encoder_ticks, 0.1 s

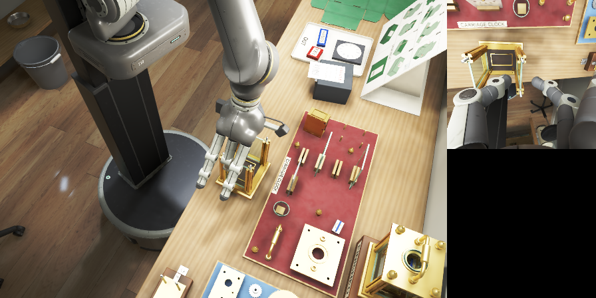R joints -15 24 -19 122 -9 39 64, 510 -42 165, 2 -12 -99, 22 -97 12, 37, tips 0 -31 176, 30 124 158, 0 29 178, -30 125 157. Torso joints 872. Base. Camera 799 -410 885, -38 41 -83, 75 66 -1
1873,2320,1833,3438,1950,2493,2780,37,0,-31,176,30,124,158,0,29,178,-30,125,157,872,0,0,2048

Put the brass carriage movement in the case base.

1835,2297,1828,3419,1926,2549,2804,48,0,-37,176,30,125,157,0,35,178,-30,124,157,872,0,0,2048
